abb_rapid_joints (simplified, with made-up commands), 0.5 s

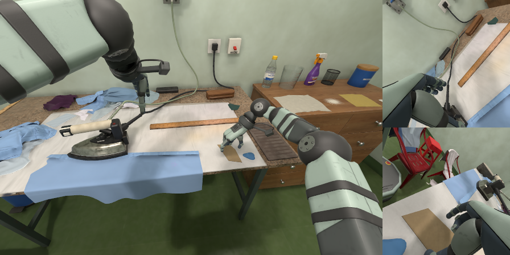R joints 108 24 16 41 -54 -77 -61, 582 -234 878, -1 -1 -100, -14 99 -1, 45, tips 13 0 101, 12 78 102, 5 37 62, -8 34 55. L joints 152 5 50 72 60 -35 -22, 558 72 1137, 0 0 -100, -100 0 0, 81, tips 13 10 103, 18 -89 104, 3 -89 105, -11 -90 102. Torso joints 620. Camera 141 -12 1365, 77 -10 -63, -12 -99 0
T_ROB_R: MoveAbsJ [107.5,24.1,15.9,40.9,-54.5,-76.6,-60.8], v10, fine, tool0;
T_ROB_R: g_MoveTo 45.0;
T_ROB_R: Set_thumb [12.8,-0.1,101.4];
T_ROB_R: Set_index [12.4,78.4,102.4];
T_ROB_R: Set_middle [5.3,36.8,62.5];
T_ROB_R: Set_ring [-8.4,34.1,55.5];
T_ROB_L: MoveAbsJ [152.2,4.9,49.6,72.5,60.4,-34.9,-22.3], v10, fine, tool0;
T_ROB_L: g_MoveTo 80.6;
T_ROB_L: Set_thumb [12.6,10.3,103.3];
T_ROB_L: Set_index [17.7,-89.0,104.3];
T_ROB_L: Set_middle [3.4,-89.5,105.3];
T_ROB_L: Set_ring [-10.6,-90.1,102.1];
Set_torso [620.2];

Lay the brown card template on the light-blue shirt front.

T_ROB_R: MoveAbsJ [105.1,23.7,15.4,39.8,-54.2,-75.2,-62.3], v40, fine, tool0;
T_ROB_R: g_MoveTo 44.6;
T_ROB_R: Set_index [12.5,78.3,102.4];
T_ROB_R: Set_middle [5.3,36.8,62.6];
T_ROB_R: Set_ring [-8.4,34.1,55.6];
T_ROB_L: MoveAbsJ [152.1,4.8,49.5,72.2,60.3,-35.0,-22.4], v10, fine, tool0;
